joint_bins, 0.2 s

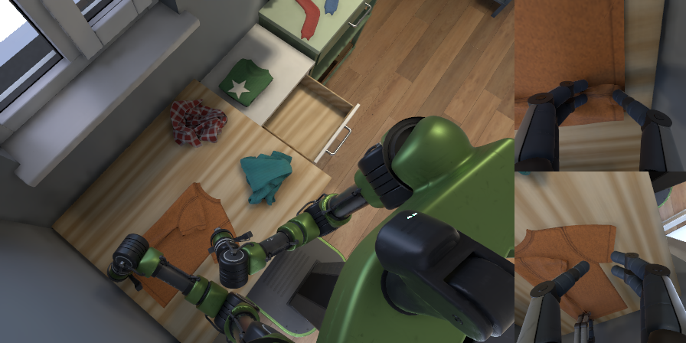R joints -67 6 117 -46 -115 -110, 301 104 878, 2 2 -100, -90 44 -1, 30, tips 0 -24 145, 12 23 147, -12 23 147. L joints 7 5 102 -37 -90 -117, 503 341 785, 0 0 -100, 25 97 0, 35, tips 0 26 145, 12 -26 146, -12 -26 147. Torso joints 574. Base. Camera 210 106 1918, 15 -24 -96, -79 -61 3

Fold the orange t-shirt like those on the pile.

128 128 128 128 128 128 61 128 128 128 128 128 128 128 128 128 128 128 139 128 119 122 71 128 128 128 128 128 128 128 128 128 128 128 128 128
